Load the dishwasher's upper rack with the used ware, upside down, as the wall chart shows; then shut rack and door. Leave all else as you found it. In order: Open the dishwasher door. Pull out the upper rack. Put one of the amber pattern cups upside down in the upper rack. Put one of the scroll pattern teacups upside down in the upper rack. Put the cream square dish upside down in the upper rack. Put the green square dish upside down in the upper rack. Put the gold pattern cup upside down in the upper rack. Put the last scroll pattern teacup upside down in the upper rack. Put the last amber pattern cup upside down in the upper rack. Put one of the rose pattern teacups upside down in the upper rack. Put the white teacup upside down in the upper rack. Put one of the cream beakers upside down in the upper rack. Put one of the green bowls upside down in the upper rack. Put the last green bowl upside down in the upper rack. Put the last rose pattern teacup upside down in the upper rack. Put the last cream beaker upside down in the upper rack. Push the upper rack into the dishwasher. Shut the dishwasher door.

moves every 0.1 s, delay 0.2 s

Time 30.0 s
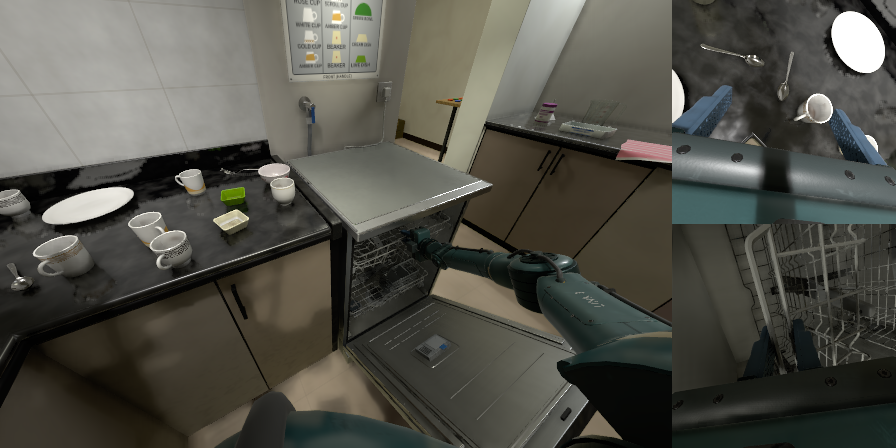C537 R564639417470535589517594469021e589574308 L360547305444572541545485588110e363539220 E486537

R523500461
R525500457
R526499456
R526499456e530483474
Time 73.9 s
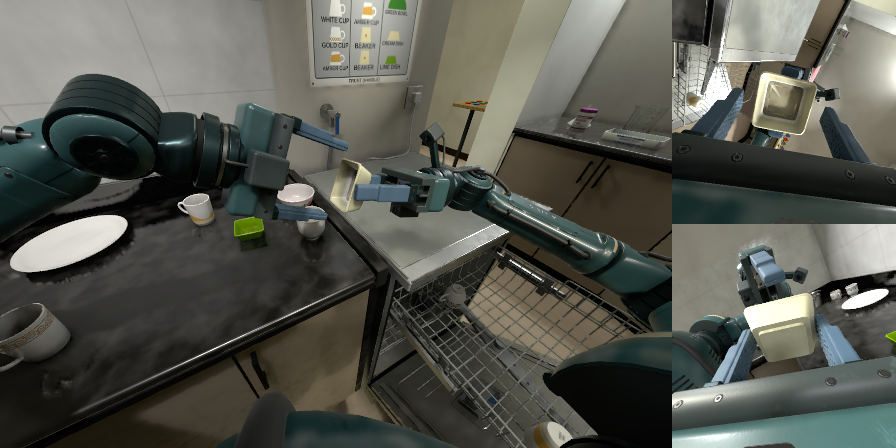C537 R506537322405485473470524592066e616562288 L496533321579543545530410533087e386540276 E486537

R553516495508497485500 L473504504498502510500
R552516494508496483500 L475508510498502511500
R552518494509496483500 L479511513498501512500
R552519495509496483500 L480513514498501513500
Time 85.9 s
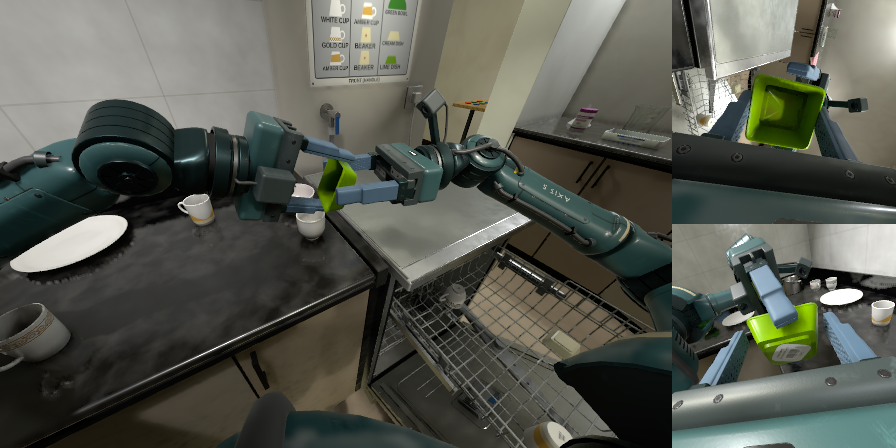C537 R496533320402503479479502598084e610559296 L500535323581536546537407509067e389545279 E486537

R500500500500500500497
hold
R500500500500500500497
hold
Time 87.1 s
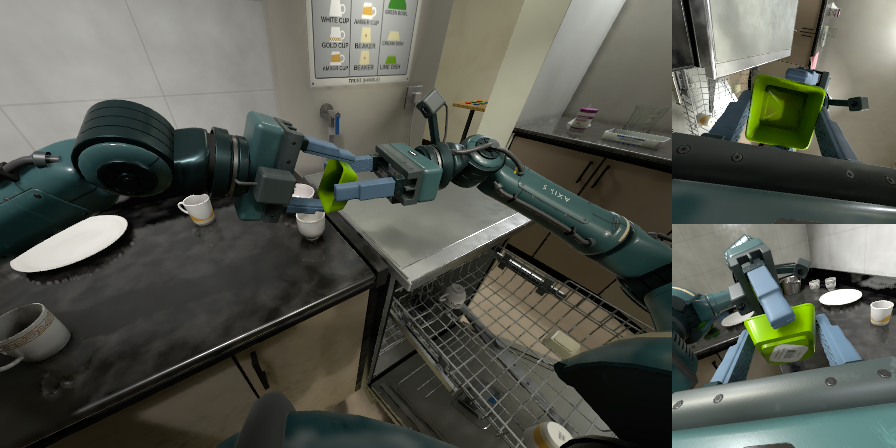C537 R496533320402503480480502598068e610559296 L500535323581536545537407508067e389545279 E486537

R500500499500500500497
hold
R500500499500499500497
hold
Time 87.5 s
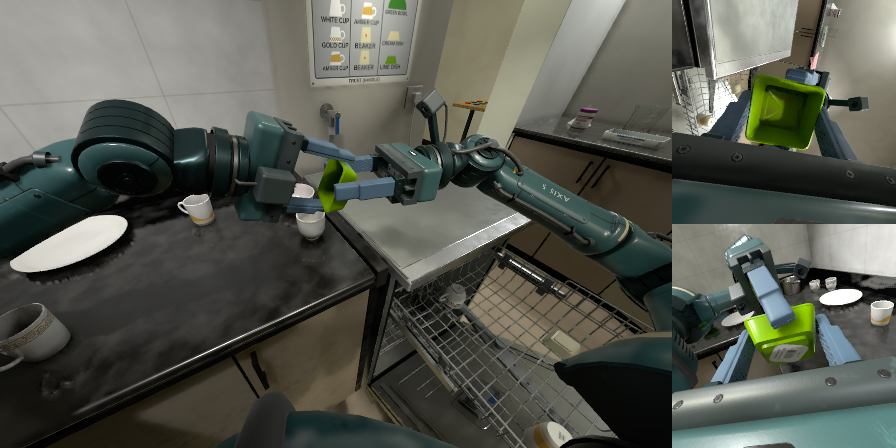C537 R496533321402503480480502598067e610559296 L500535323581536545537407508067e389545279 E486537

hold
L500500501500500500520
hold
R501500500500500500500
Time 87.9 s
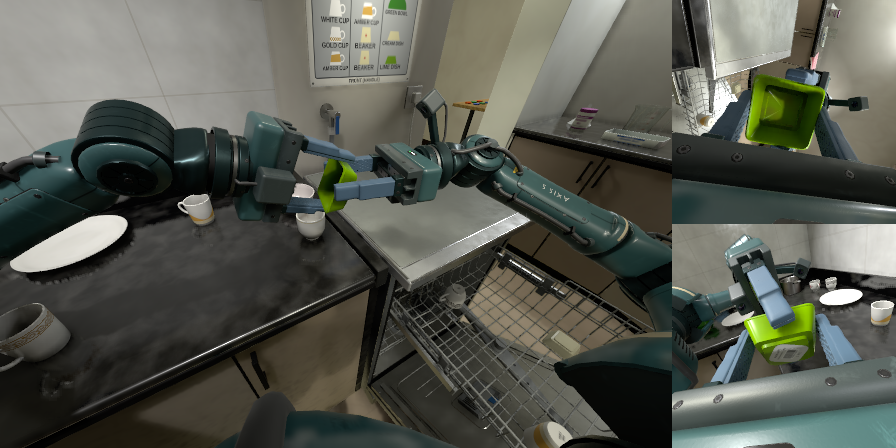C537 R496533321402503479479502598067e610559296 L500535323581536546537407509068e389545279 E486537

hold
R502501500 L499500499
R512505502 L493498496
R525509504500500499500 L486494492
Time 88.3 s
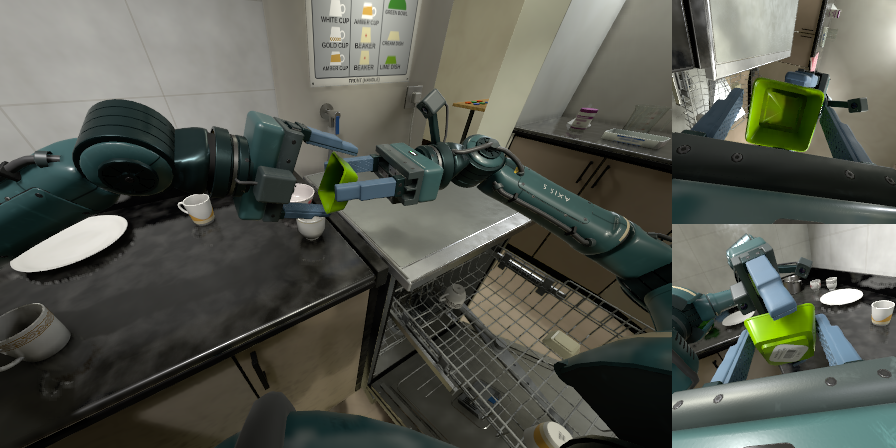C537 R496533320402503479479502598067e610559296 L500535324581536546537407509087e389545279 E486537

R539513503499501497500 L479491488
R549515501498502493500 L473490485500501502497
R554515498497504488500 L468494485500502505500
R555515495496505484500 L464499485501504508500
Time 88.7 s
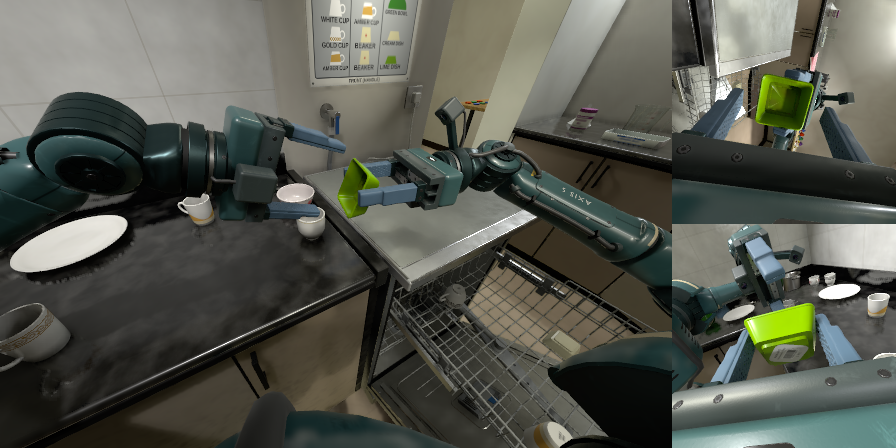C537 R509537322402506480481504598067e620554284 L493533320581537546537407509087e383545272 E486537

R554516494495505482500 L463504486501505511500
R554517494494505482500 L463507487500506513500
R555519494494506482500 L464508489500506513500
R555520494494506481500 L464508489501506513500
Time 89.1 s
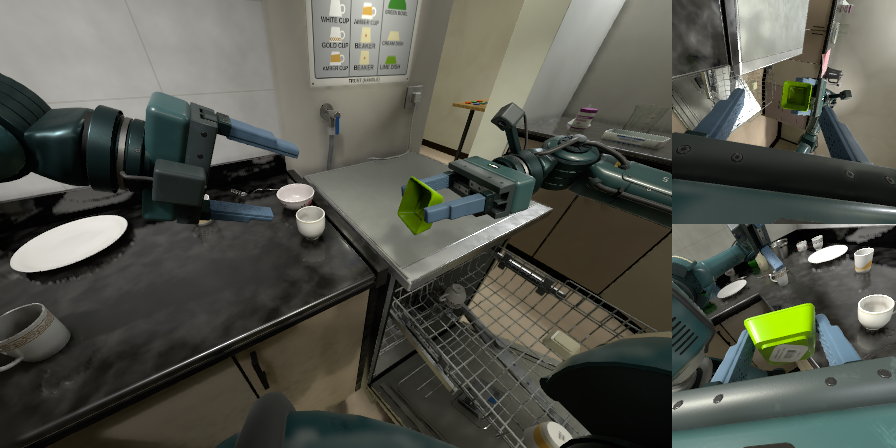C536 R532544320405527487490513599067e628533264 L478533314578546542549413505084e375544261 E486537

R555521494495506481500 L463509489501506513500e488497477
R555523494494505481500 L463510490501506513500e490496478
R554524494494505481500 L463510490500506513500e490497478
R554525494494506481500 L463510490500506513500
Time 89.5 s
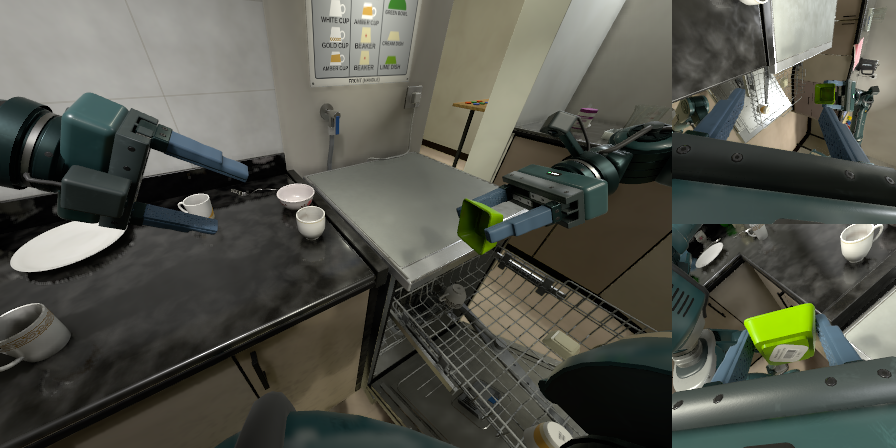C537 R555552317414550492504522597067e626517250 L462536309571560536565424499084e370542252 E486537

R554526494495506481500 L463510490501506513500
R554527494495506481500 L464511490501506513500
R554529495494506481500e495489496 L463511490501506513500
R554530495494506481500 L463511490500506513500
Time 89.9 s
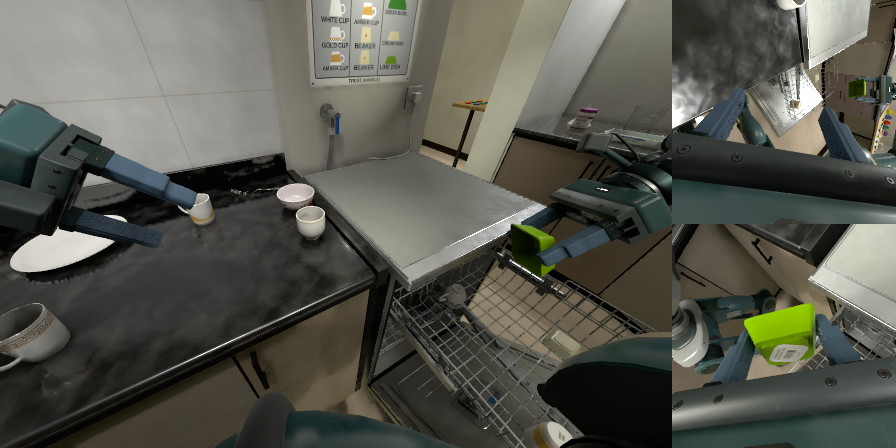C537 R580565315432573494521527594067e623509245 L444541304560574531579439490084e366542243 E486537

R552530495495506482500 L463511491500506513500
R552531495495506481500 L462511491501506513500
R551532495494506481500 L462512491501506513500
R551533496494506481500 L463512491501505513500
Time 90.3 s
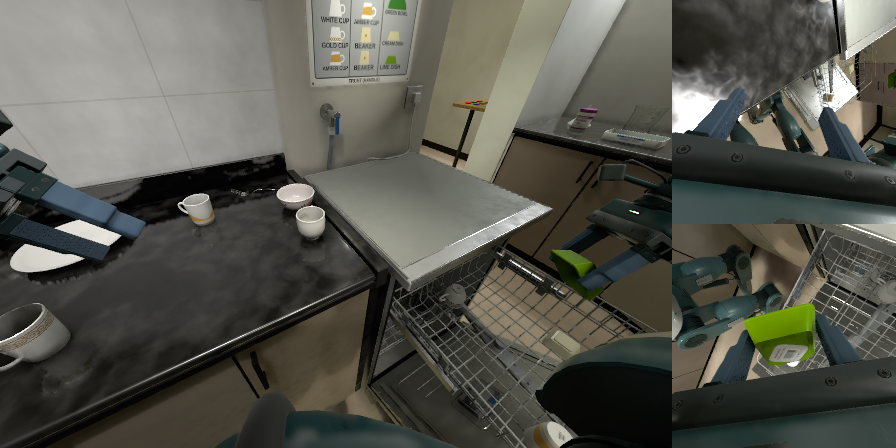C537 R600576312450586493535528590067e621505246 L430545301550583527587453483084e365542235 E486537

R549534496495506481500 L463512491501505513500
R548535496495506481500 L463512491501506513500
R547536496495506481500e503508518 L462513492500506513500
R547537497495506481500 L463514492500506513500
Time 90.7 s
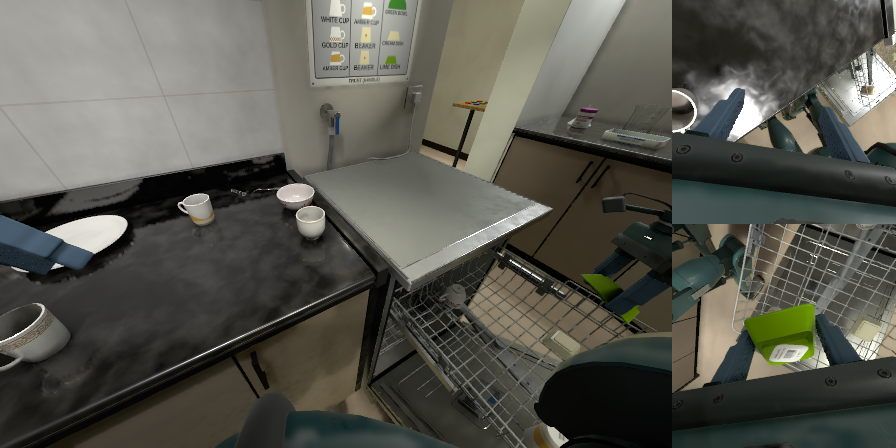C537 R621590310474596489549524584067e620504252 L414551297535590525592471475084e363542227 E486537

R545538497495506481500 L464514492501506513500
R543539497494506482500 L464515493501505513500
R541540497495506482500 L465516494501505512500
R540542498495505481500 L468517494501504509500
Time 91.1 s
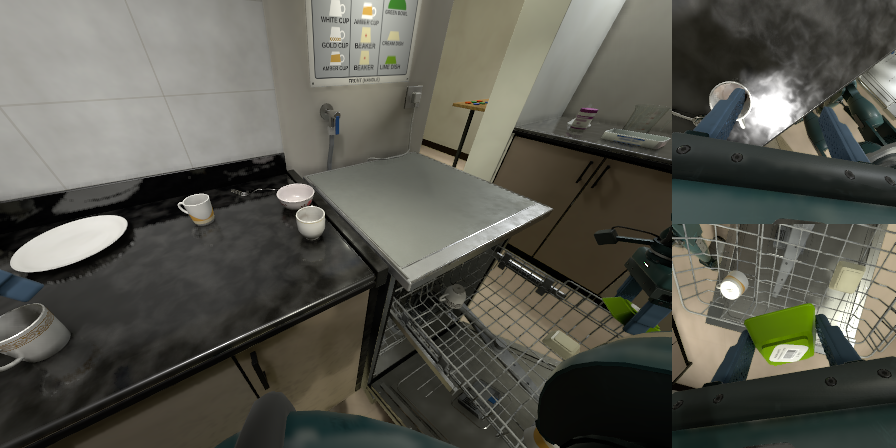C537 R641606309499598482562515577067e622511261 L398556294520595524594489466084e363541219 E486537

R538544498495505482500 L477516496500502506500
R535546499496505485500 L485515499
R532550499498504490500 L494509501
R527551499499502494500 L498503500
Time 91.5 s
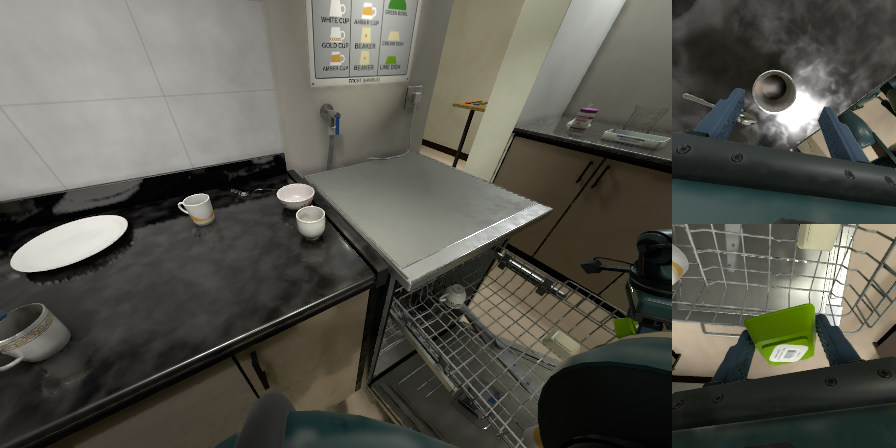C536 R658624308522594473570505571067e625526270 L387563292510597524592500462084e364541212 E486537

R521552499
R515550500
R508541500
R502531500
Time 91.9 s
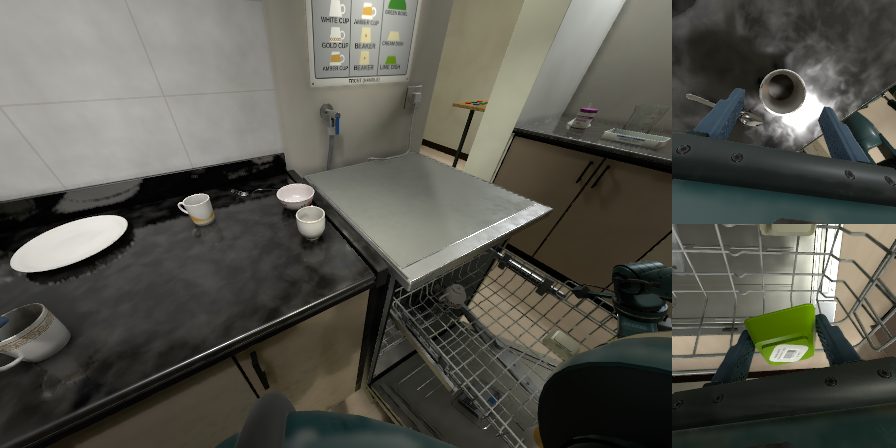C537 R669645307527591470572501569067e626553269 L385565292510597524593500462084e364541212 E486537

R500517501
R499507501
hold
hold
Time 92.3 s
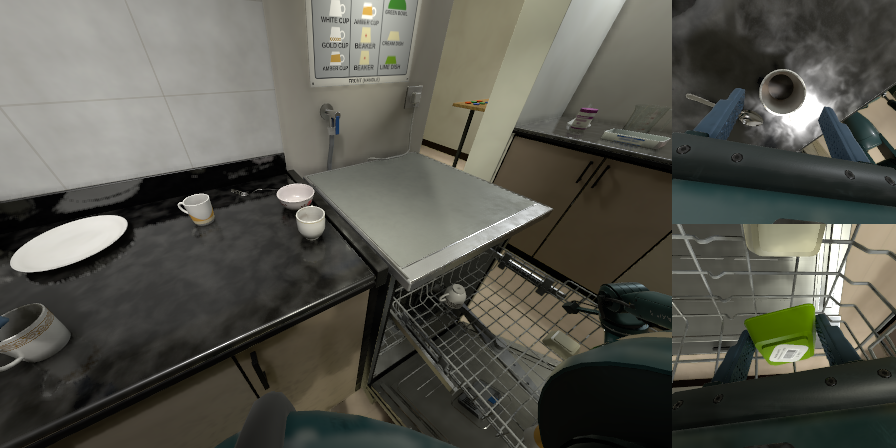C537 R670656307528591470572501569067e624562270 L385565292510597524593500462084e364541212 E486537

R500510500 L500511502
R501520500 L500523504
R499524500 L501528505
R500520500 L501526506
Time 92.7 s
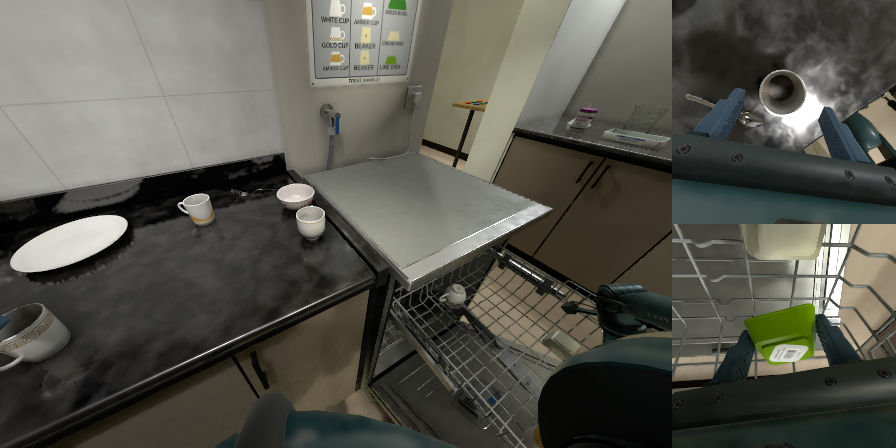C536 R670658307528591471572500569067e622567271 L385568292510597524593500462084e364541211 E486537

R500516500 L501521505
R500512500 L501515504
L501508501
hold
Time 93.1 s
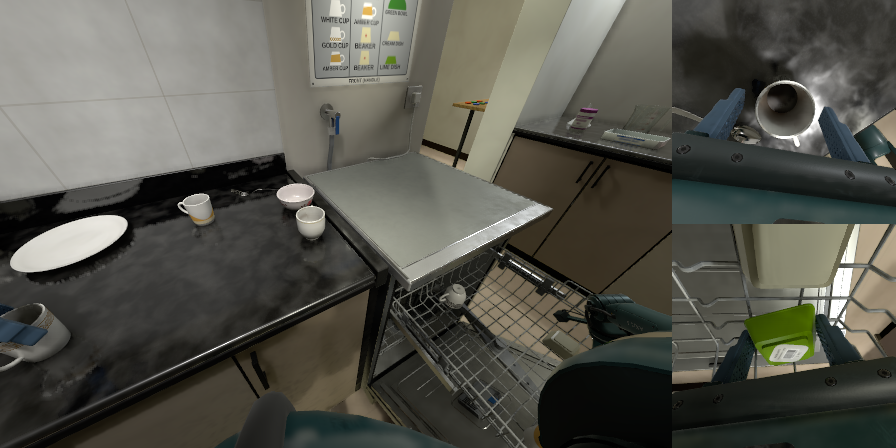C537 R670666307528591471572500569067e618574273 L386578295510597524593500462084e364542211 E486537

hold
R500503500500500500514 L500500501500500500494
hold
L501499500500501500494
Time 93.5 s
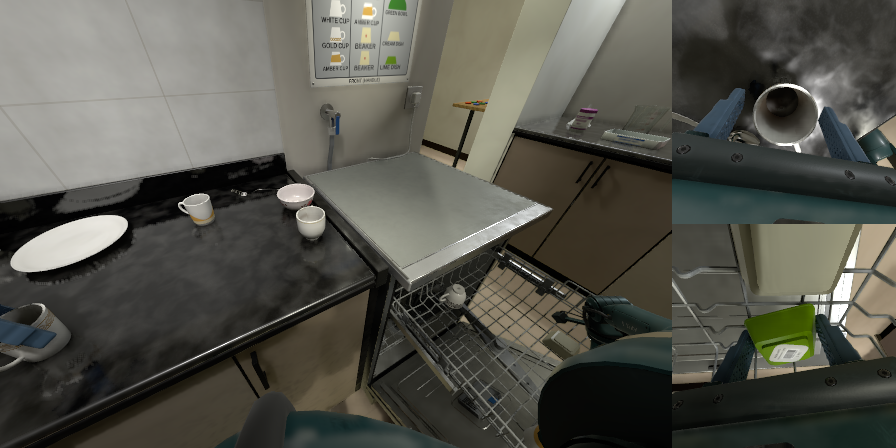C537 R670667307528591470572501569067e618574274 L386580295510597524593500462084e364542211 E486537

L500499500500500500494
hold
L500500500500500500494
hold
